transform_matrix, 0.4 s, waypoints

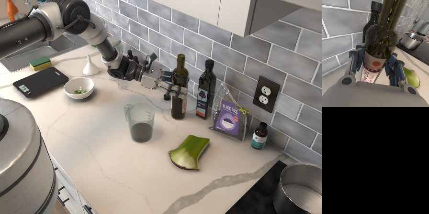R 686 -184 1069, 46 -85 -26, -88 -47 -2, 60. Camera -92 -678 1738, 61 47 -64, 61 -79 0
matrix: 0.110 -0.883 0.457 0.686 -0.241 -0.470 -0.849 -0.184 0.964 -0.017 -0.264 1.069; gripper: 0.060

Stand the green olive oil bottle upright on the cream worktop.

matrix: 0.110 -0.883 0.457 0.687 -0.241 -0.470 -0.849 -0.184 0.964 -0.016 -0.264 1.069; gripper: 0.074
